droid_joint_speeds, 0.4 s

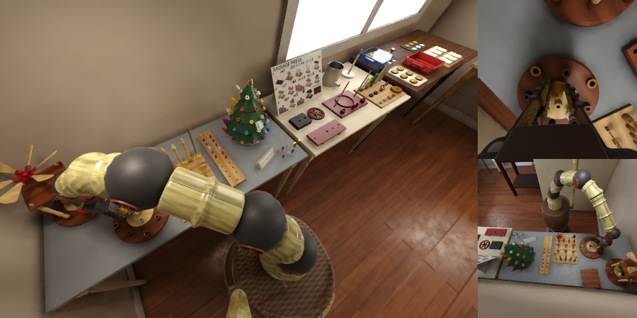R joints -53 32 25 69 0 53 -16, 445 556 820, 1 0 -100, 94 -34 1, 31. Torso joints 112. Base. Camera 41 172 1589, 50 -21 -84, -38 -92 1

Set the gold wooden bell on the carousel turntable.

[0.01, -0.04, 0.03, 0.05, 0.00, -0.04, -0.01, 1.00, 0.000, 0.000, 0.000, 0.000]
